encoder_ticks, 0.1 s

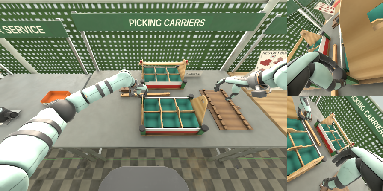R joints 102 110 -100 123 105 -48 28, 440 -361 243, 1 0 -100, 94 34 0, 45, tips 13 11 105, 18 68 105, 4 67 105. L joints 67 30 -55 76 87 -65 9, 568 5 84, 0 0 -100, -50 87 0, 26, tips 13 -19 105, 18 -58 105, 3 -57 105. Torso joints 254. Base. Head 0 42. Camera 136 -2 578, 66 0 -75, 0 -100 0
3207,3294,913,3445,3240,1502,2370,45,13,11,105,18,68,105,4,67,105,2805,2388,1421,2914,3042,1303,2148,26,13,-19,105,18,-58,105,3,-57,105,254,0,0,2048,2047,2526

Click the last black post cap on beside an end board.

3207,3295,913,3445,3240,1502,2370,45,13,10,105,18,68,105,4,68,105,2807,2389,1421,2917,3045,1300,2152,11,15,-47,95,17,-39,99,4,-50,102,254,0,0,2048,2047,2526
